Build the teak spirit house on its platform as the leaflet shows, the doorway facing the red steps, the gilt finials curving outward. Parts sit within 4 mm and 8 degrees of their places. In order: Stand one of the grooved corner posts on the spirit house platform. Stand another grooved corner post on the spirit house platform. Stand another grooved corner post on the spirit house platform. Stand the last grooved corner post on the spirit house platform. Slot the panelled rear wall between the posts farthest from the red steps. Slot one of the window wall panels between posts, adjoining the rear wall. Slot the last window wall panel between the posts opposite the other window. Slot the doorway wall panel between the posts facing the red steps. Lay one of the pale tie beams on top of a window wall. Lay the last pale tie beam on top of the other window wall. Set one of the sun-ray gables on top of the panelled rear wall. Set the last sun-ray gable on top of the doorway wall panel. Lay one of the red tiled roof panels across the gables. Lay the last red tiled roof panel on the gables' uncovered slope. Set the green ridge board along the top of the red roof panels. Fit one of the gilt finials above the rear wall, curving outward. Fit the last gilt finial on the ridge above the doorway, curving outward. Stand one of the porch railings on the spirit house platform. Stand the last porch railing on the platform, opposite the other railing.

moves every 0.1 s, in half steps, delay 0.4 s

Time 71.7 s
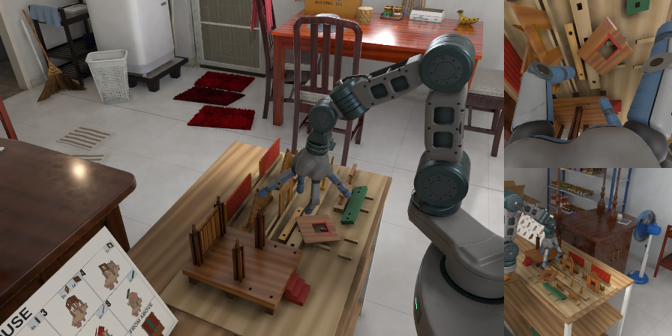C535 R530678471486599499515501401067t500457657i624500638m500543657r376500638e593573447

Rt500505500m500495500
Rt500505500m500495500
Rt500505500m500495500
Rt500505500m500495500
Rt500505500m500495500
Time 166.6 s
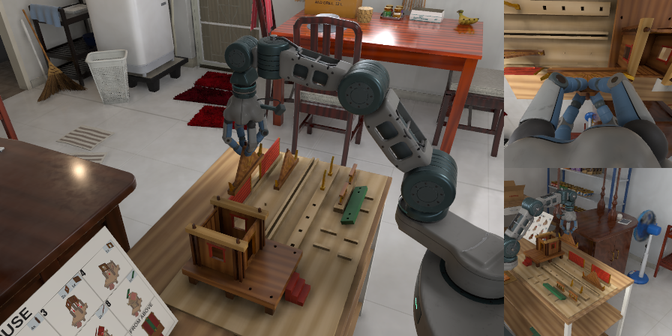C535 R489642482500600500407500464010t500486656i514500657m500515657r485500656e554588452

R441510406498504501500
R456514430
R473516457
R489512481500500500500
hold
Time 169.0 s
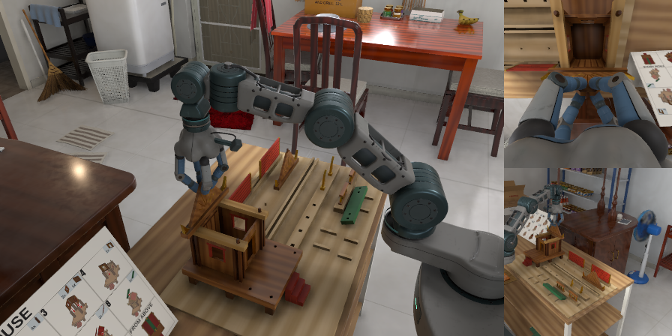C535 R465645445500600500406500467014t500484656i516500657m500517657r483500657e534595432

hold
R500496500i499500500m500499500
R500480500i499500500
R500464500
R502458504
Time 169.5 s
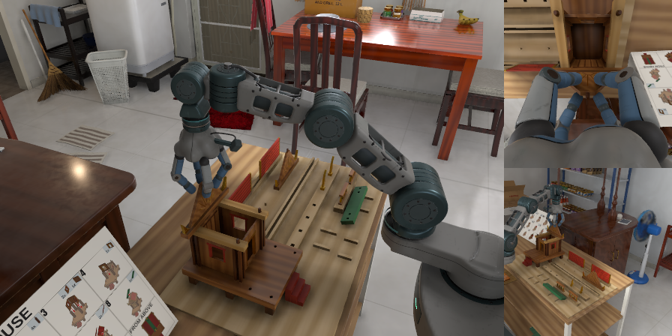C535 R465645445500600500406500467036t500472657i528500657m500528657r473500657e534595432

R509460514
R522474538500504500500
R538488566500508500500
R553496590500510500500
R562500604500512500500
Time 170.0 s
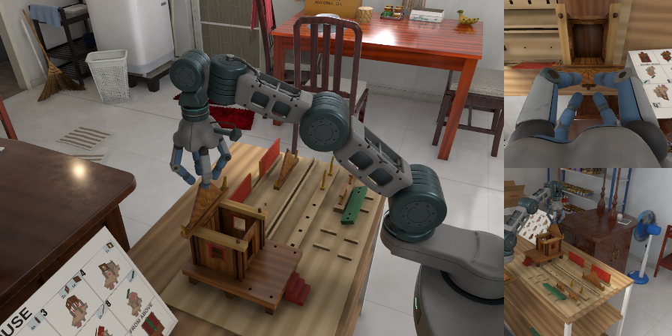C535 R465638446500600500406500467035t500473657i527500658m500527657r473500657e532596431

R564504609500512500500
R565506611500512500500
R564510609500510500500e546494560
R564514609500508500500e541500560
R564520609500506500500
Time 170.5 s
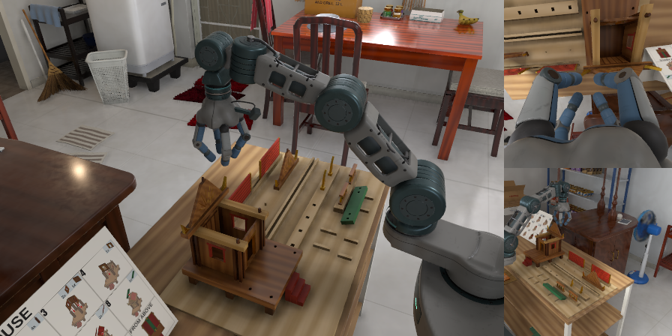C535 R477636467500600500403500475035t500473657i527500658m500527657r473500657e541591441

R561530606
R555550598502494499500
R549570592502486499500
R546582584500484500500e522510543
R545584583500486500500
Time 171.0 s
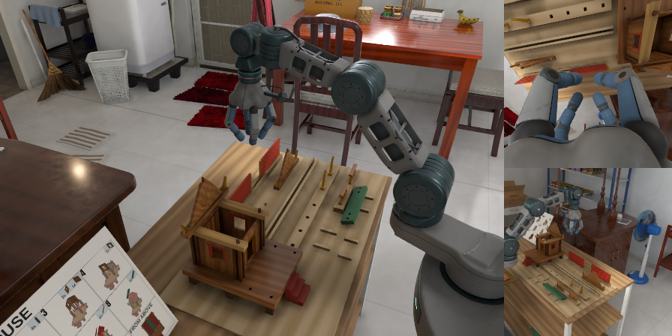C535 R495640496499600500402499482035t500473657i527500658m500527657r473500657e553589456

R544580585500490500500
R547576591501492502500
R549574594503494501500
R549570592
R544566585502498499500
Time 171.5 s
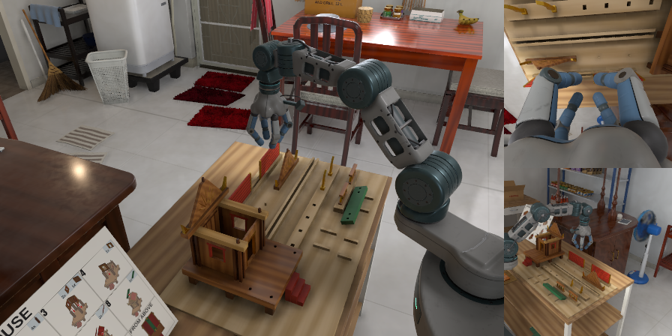C535 R508660520500600499404500471035t500473657i527500658m500527657r473500657e559593469

R539562574
R526556552501498502500
R514548531
R504542514
R500538504
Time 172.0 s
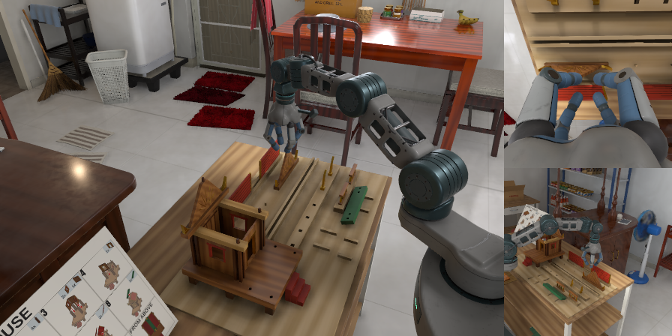C535 R521679544501600499406500467035t500473657i527500658m500527657r473500657e563607484

R498524501
hold
hold
hold
hold
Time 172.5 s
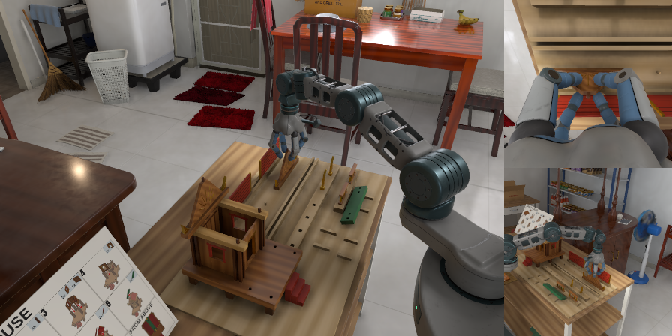C535 R524691550500600499406500466035t500473657i527500658m500527657r473500657e564616490

Rt500505500i495500500m500496500r505500500
hold
Rt500505500i495500500m500496500r505500500
Rt500505500i495500500m500496500r505500500
Rt500505500i495500500m500496500r505500500
Rt500505500i495500500m500496500r505500500
Rt500505500i495500500m500496500r505500500
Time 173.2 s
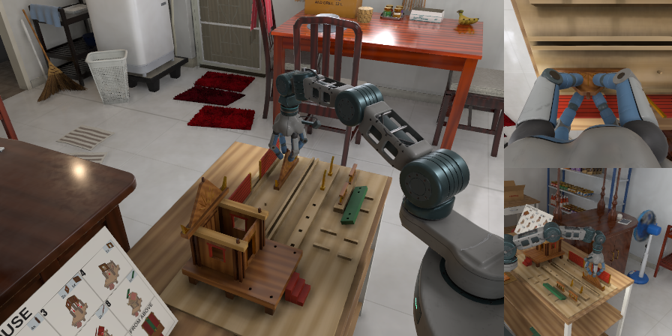C535 R524691550500600500406500466029t500476657i524500658m500524657r476500658e564616490

Rt500505500i495500500m500496500r505500500
Rt500500499i499500500m500495500r500500499
Rt500504497i493500496m500494497r508500496
Rt500512493i482500489m500483490r519500489
Rt500519489i472500482m500474483r528500482
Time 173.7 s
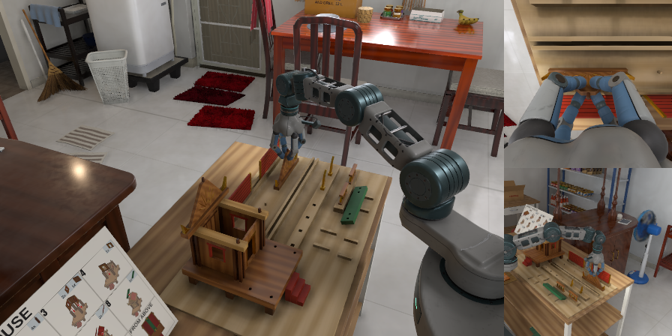C535 R524691550500600500406500466016t500484658i517500658m500518658r482500658e564616490

R500490500t500519490i472500482m500473483r529500482
R499472498m500474483
R497458484
R489452459t500517490
R482446429
R476438407
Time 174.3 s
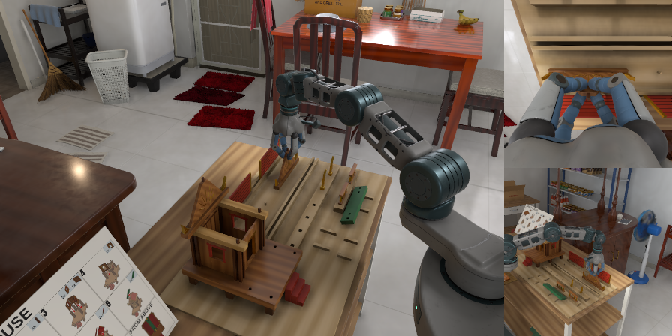C535 R524690550500600500406500466010t500486656i514500656m500515656r485500656e564616490

R475432395
R472432389
R472434387
R472436387e513452432
R472436387499502498500
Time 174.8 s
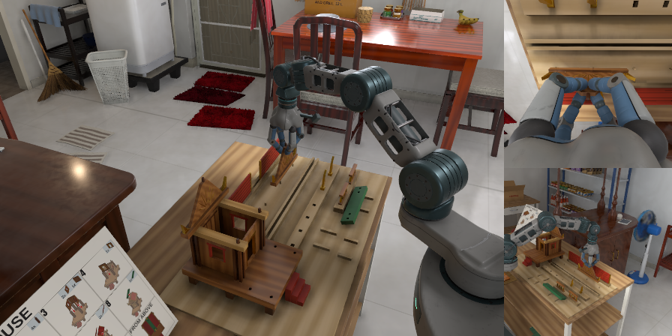C535 R520677536499600500406500466010t500486656i514500656m500515656r485500657e565599480

R472436389
R469436386497500499500
R469438386
R470438388
R469440386
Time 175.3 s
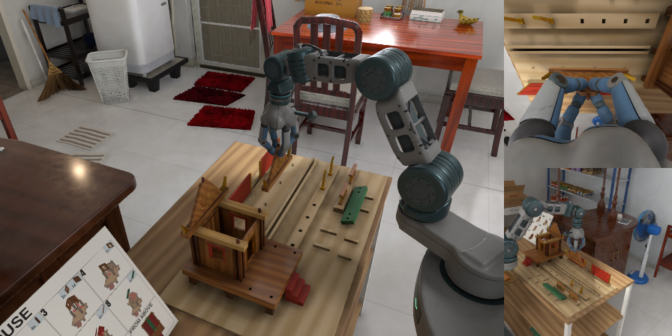C535 R513660506499600501406500466010t500486656i514500656m500515656r485500657e568583460

R467444383
R467448383
R466456381
R466466379
R466486381
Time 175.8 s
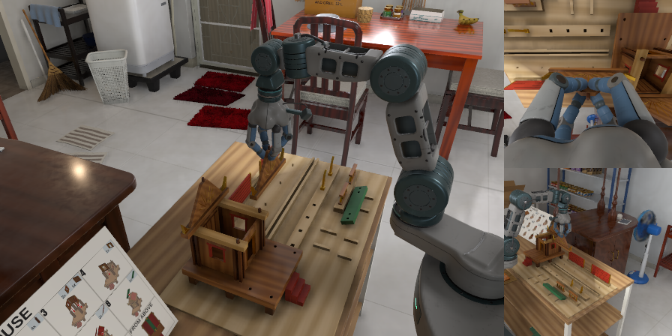C535 R504643476499600500406500466010t500486656i514500656m500515656r485500657e569577443

R468512389
R476530416
R487538453
R496530482
hold
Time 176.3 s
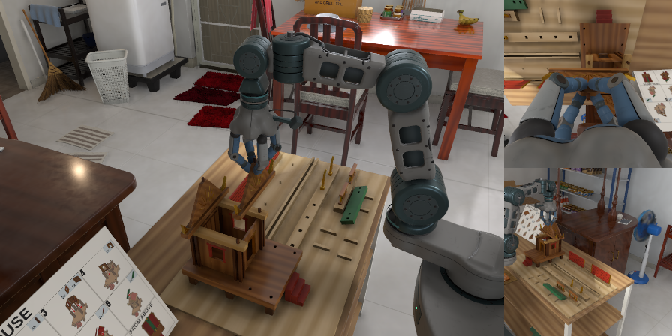C535 R495633444500600500406500467010t500486656i514500656m500515656r485500657e566575429

hold
hold
R501500502
R501506502
R502514504
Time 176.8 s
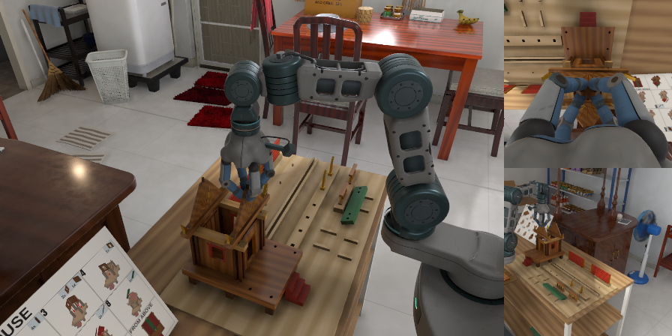C535 R492641432500600500406500466010t500486656i514500656m500515656r485500657e564575425

R503520505500498500500
R502522504
R502516499
R500508500
R500502500
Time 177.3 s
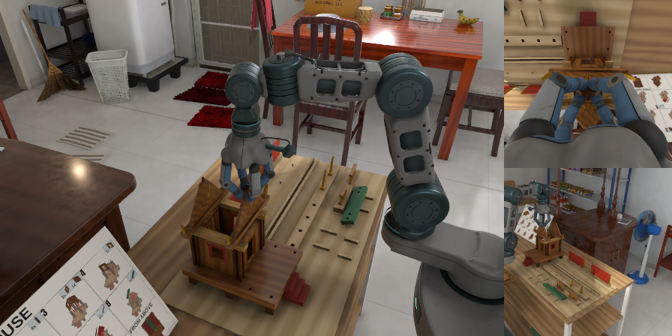C535 R492642432500600500406500467010t500486656i514500656m500515656r485500657e564575425

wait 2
Rt500508495i486499492m500486492r515499492
Rt500501500i501500500m500500501r501500500
Rt500498500i502500500m500502500r498500500
Rt500496500i504500500m500504500r496500500
Rt500490500i510500500m500510500r490500500
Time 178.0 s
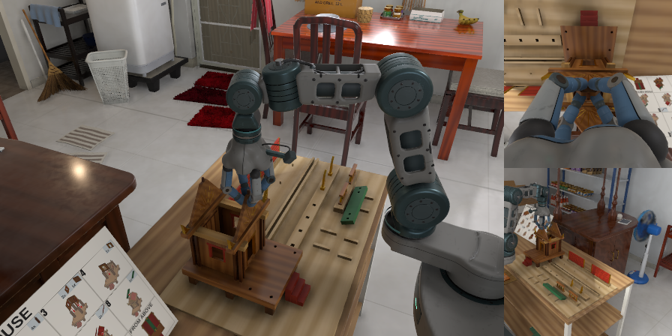C535 R492645432500600500406500466011t500486656i514500657m500516656r485500657e564575425

Rt500489501i512500500m500511500r489500500
Rt500491501i509500500m500508500
R500498500t500497500i504500500m500503500r497500500
hold
Rt500501500
R500488500
R500470500
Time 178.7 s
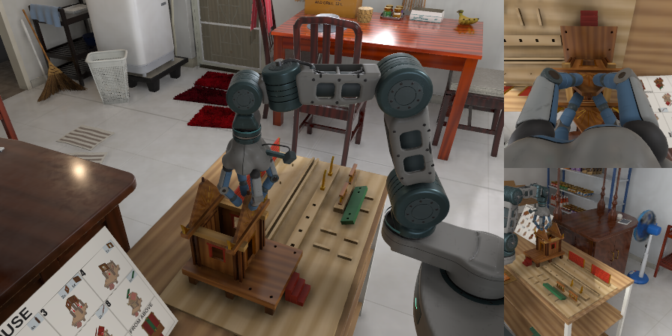C535 R492646433500600500406500466035t500473657i527500657m500527657r473500657e564575425

R502454508
R503446521500498500500
R502456547
R501482577
R496518599
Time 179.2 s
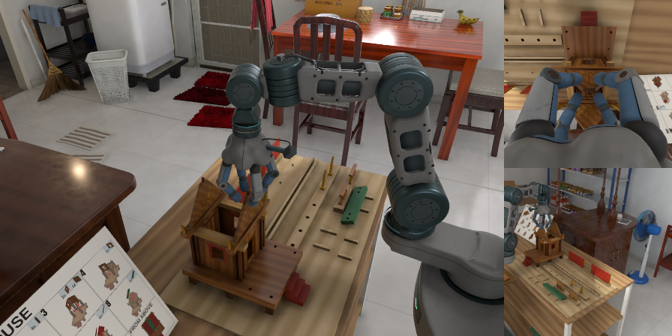C535 R492641433500600500406500466035t500473657i527500657m500527657r473500657e564575425

R492548610
R487568610500502500500
R483578605
R481582602
R480586598
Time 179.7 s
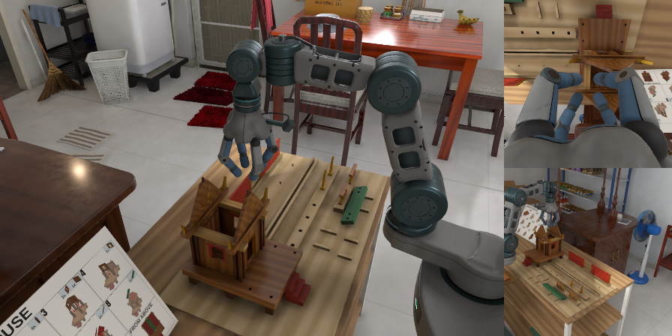C535 R492637451500600500406500465035t500473657i527500657m500527657r473500657e562576431

R478588594
R475592593503502501500
R477592588
R478592581
R483586563
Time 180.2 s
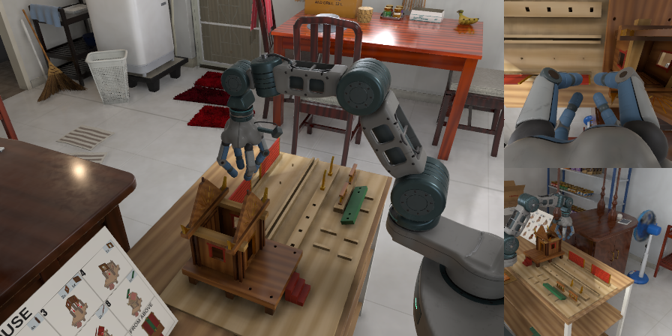C535 R488658478501600499406500466035t500473657i527500657m500527657r473500657e553584446

R487578539
R493564519
R496550506
R498534501501500502500
hold
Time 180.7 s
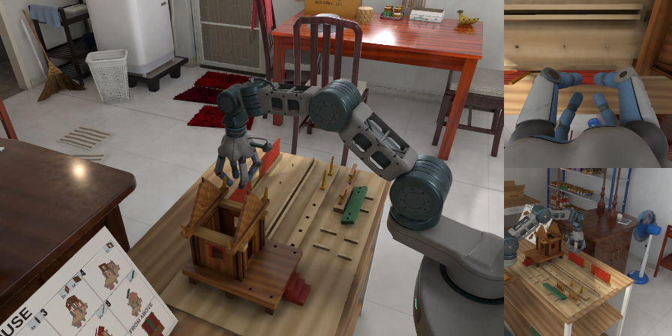C535 R483682499501600499406501466035t500473657i527500657m500527657r473500657e542602460

hold
hold
R500500500
Rt500504500i496500500m500496500r504500500
hold
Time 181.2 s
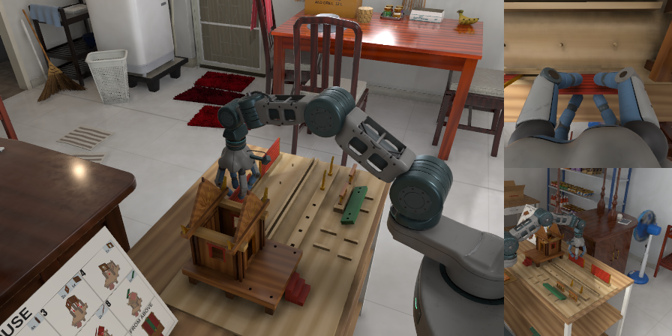C535 R482692500500600500406500466035t500473657i527500657m500527657r473500657e540607463

Rt500504500r504500500
Rt500504500i496500500m500496500r504500500
Rt500504500r504500500
Rt500504500i496500500m500496500r504500500
Rt500504500i496500500m500496500r505500500
Rt500504500i496500500m500496500r504500500
Rt500505500i496500500m500496500r505500500
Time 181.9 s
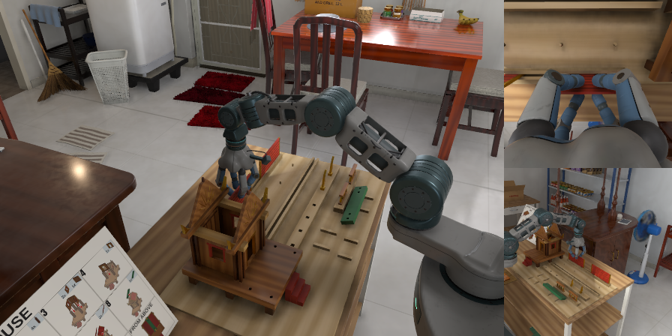C535 R482692500500600500406500466025t500479657i523500657m500523657r478500657e540607462

Rt500505500i496500500m500496500r505500500
Rt500503500i496500500m500496500r505500500
Rt500499500i496500501m500496501r499500500
Ri496500500m500501500
Rt500507497i494500496m500493496r510500495
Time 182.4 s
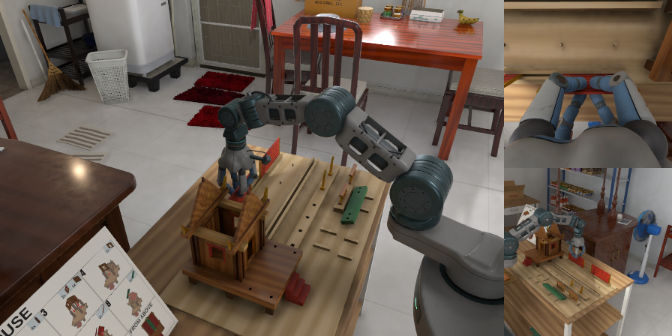C535 R482692500500600500406500466013t500485658i517500657m500517657r484500658e540607462

Rt500513494i486500491m500485491r519500490
Rt500517491i479500486m500478486r525500486
R500496500i480500488m500479488
R500482500t500514492r522500487
R502466499i481500489m500481489
R508452494500504500500
R517442485500510500500
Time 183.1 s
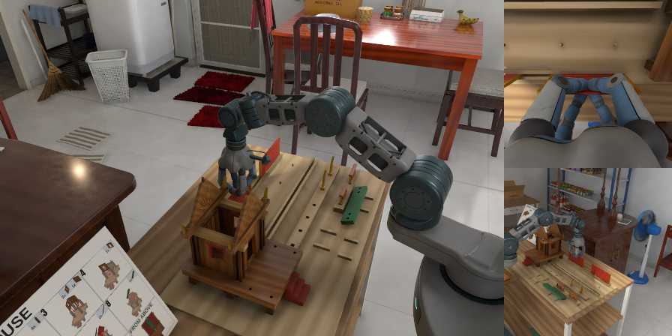C535 R482692500500600500406500466007t500488657i513500656m500514656r487500657e540607462

R532426470500522500500
R548414456500532500500
R552406445499536498500e561426460
R549404440499540498500
R543402436499542498500
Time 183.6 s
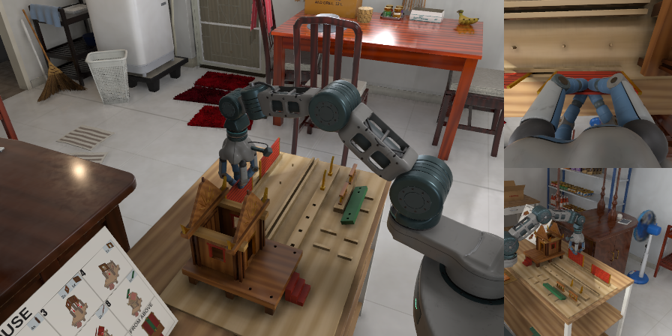C535 R484682499500600500405500469006t500488657i512500656m500513656r487500657e543601460

R535402428497542499500
R523402425497542499500
R514402425498542496500
R500404420498542496500
R487408416499542498500i482500489m501481489
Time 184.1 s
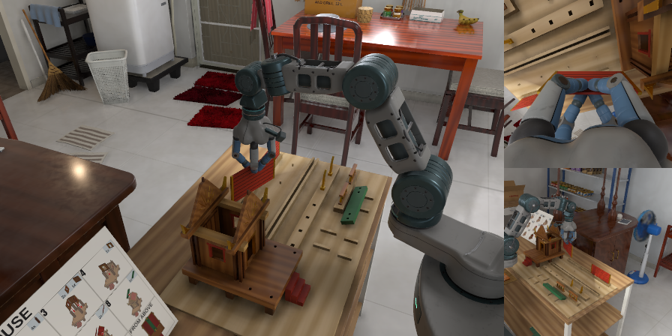C535 R496658485499600501400499503006t500488657i512500656m500513656r487500657e558582448

R476414412499542498500
R467420410499542498500
R454430407499544498500
R445444402498546501500
R436470402500548500500
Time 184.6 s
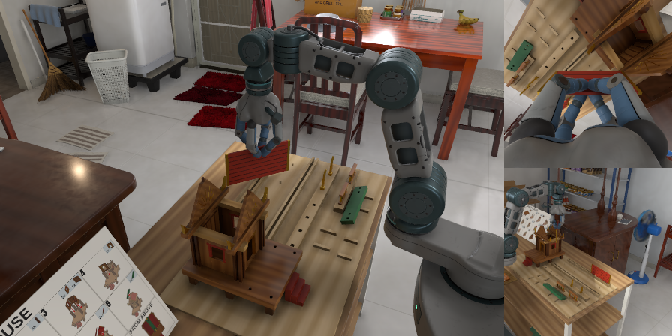C535 R498632464499600500409499541006t500488657i512500656m500513656r487500657e564576435

R434498405499550498500m501481489r523501486
R432536415499548498500t500515492i483501490m501482490
R437566426500544500500i483501490m501482490
R450582446501536502500m501482489r523501486
R463586464499526503500i483501490m502481489r523501486
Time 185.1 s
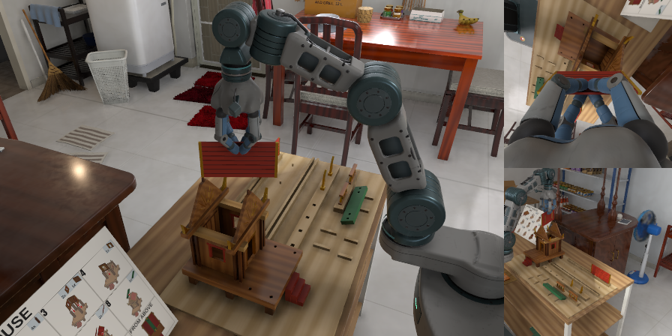C535 R486615439500600500433500574006t500488657i512500656m500513656r487500657e550579424

R480572481499514503500i483501490m502481489r523501486
R491550491501506502500i483501490m502482489r523501486
R497524499i483501490m502482489r523501486
Ri483501490m502482489r523501486
Ri483501490m502482489r523501486
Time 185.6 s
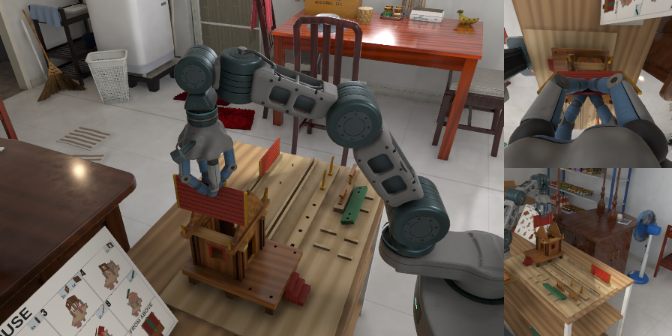C535 R471632422501600500464500593006t500488657i512500656m500513656r487500657e541584414

Ri483501490m502482489r523501486
R500500500i483501490m502482489r523501486
R502508499t501515491i483501490m502482490r523501486
R506514499500498500500i483501490m502482490r523501486
R508516503t501515491i483501490m502482489r523501485
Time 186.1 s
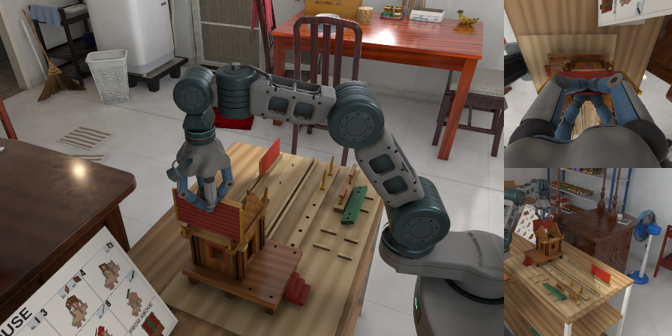C535 R470639421500600500467500594006t500488657i512500656m500513656r487500657e541583413

R506512508t501515491i483501490m502482489r523501485
R503508507i483501491m502482490r523501486
Ri484501491m502482490r523501486
Rt501515492i484501491m502482490r523501486
Rt501515492i484501491m503481490r523501486
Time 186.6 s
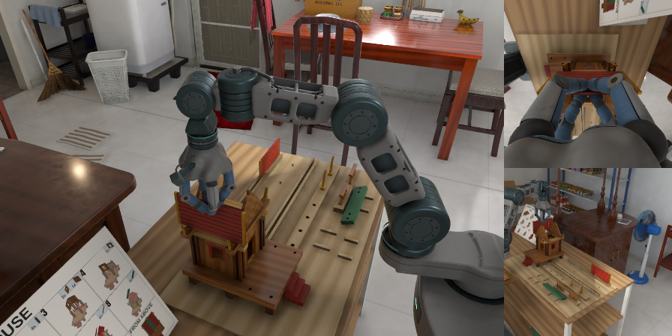C535 R471642421500600500466500594006t500488657i512500656m500513656r487500657e543583414

Ri484501490m503481489r523501485
R498500501t501515491i484502490m503482489r523501485
Rt501515491i484502490m503482489r523501485
R498500501t501515491i484502491m503482489r523502485
Rt501515491i484502491m503482489r524502485
Rt501515491i484502491m503482489r524502485
Rt501515491i484502491m503482489r523502485
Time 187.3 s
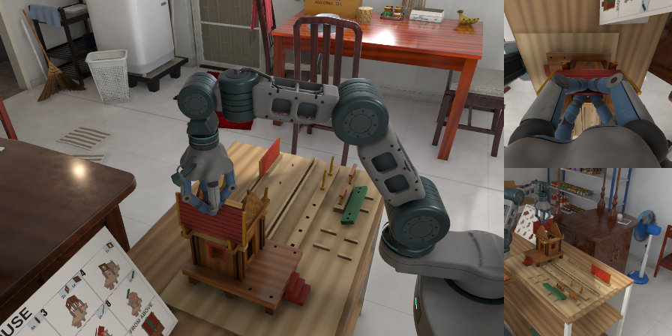C535 R471642422500600500466500594006t500488657i512500656m500513656r487500657e543582414

Rt501511494i488501494m502486493r518501490
Rt500504498i496500498m501495498r506500497
Rt500499500i501500500m500501500r499500500
Rt500497500i503500500m500503500r497500500
Rt500495500i505500500m500505500r495500500
R500502500t500488500i512500500m500511499r490500499
Rt500487501i513500501m500512500r489500500
Rt500493500i507500501m500506500r493500500
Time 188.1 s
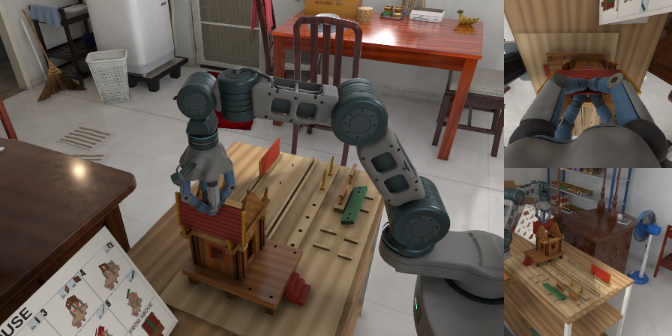C535 R471642422500600500466500594009t500487657i514500656m500515657r485500657e543582414

Rr498500501
Rt500501500
R501500502r501500500
R503506512
R508510521
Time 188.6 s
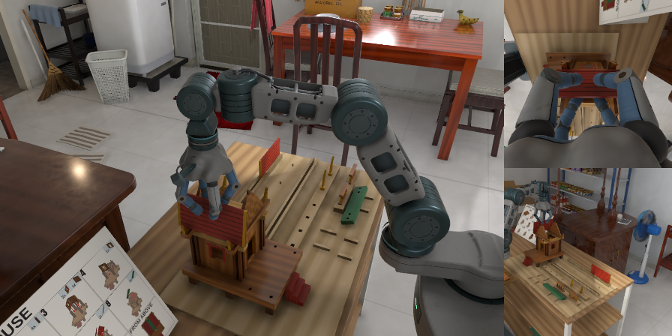C535 R471642422500600500466500594033t500474657i526500657m500526657r474500657e543583414

R510514526
R513516527
R511516524
R509514520
R508508516
R507500514
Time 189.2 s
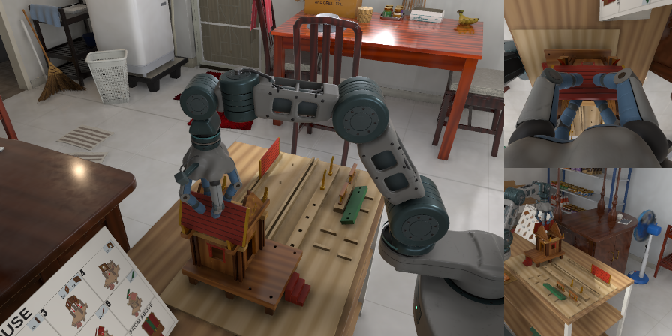C535 R472644425500600500466500594032t500474657i525500657m500525657r475500657e544582416

R506486513
R505472511
R503464507
R502464504
R501476502
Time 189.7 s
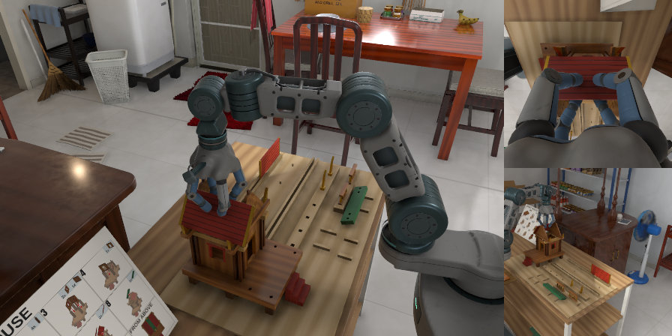C535 R475647431500600500466500594032t500474657i525500657m500525657r475500657e546581418

hold
hold
hold
R503484505500498500500t500496500i505500500m500505500r495500500
R506470517500494500500
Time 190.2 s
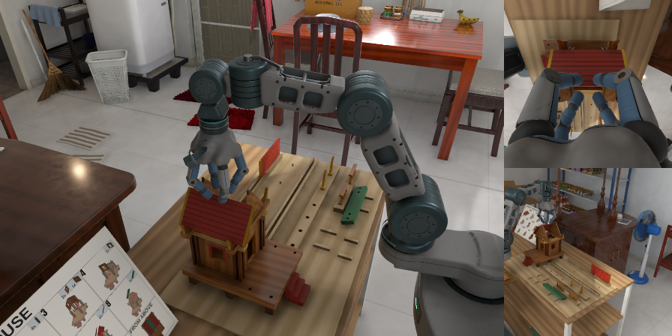C535 R476639432500600500466500594032t500474657i525500657m500525657r475500657e546581419

R514474549500484500500t500496500i504500500
R521486578501474502500
R527504604502466504500
R531520614502460504500
R532534615504460505500
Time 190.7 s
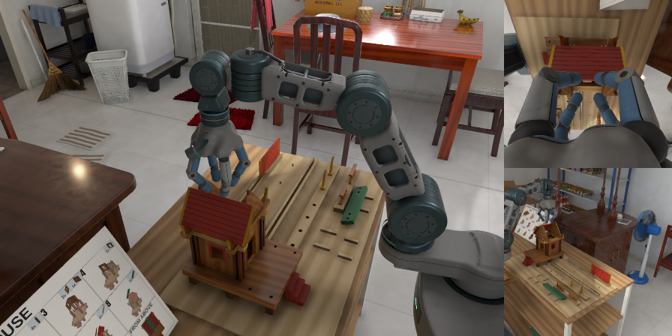C535 R476635435500600500463500593039t500471657i529500657m500529657r471500657e546581420

R533544613505460506500
R531550609507460506500
R529554610510460507500
R528556608511460506500
R529556605511460506500
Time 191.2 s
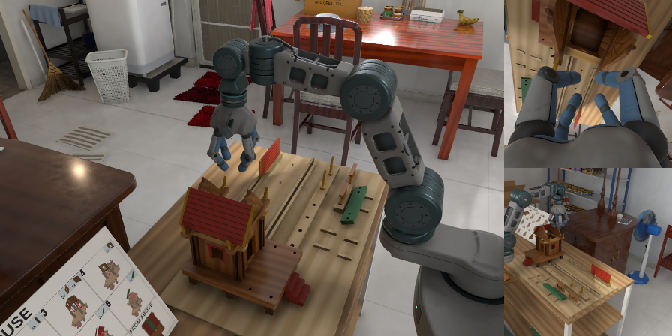C535 R484640463496600501434496575041t500470657i530500657m500530657r470500657e552580432

R531556609513460505500
R529556610515460504500
R528554608514462502500
R528554608516462501500
R528556608516460501500
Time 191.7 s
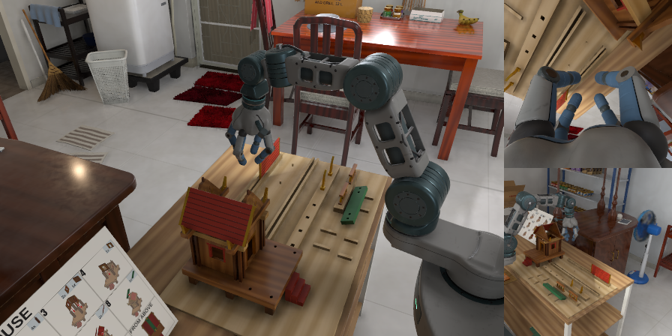C535 R492654493489599507411487545042t500470657i530500657m500530657r470500657e557581445

R528556606517460499500
R527556609516462497500
R526556607515462495500
R525556605514464493500
R524552599513466494500
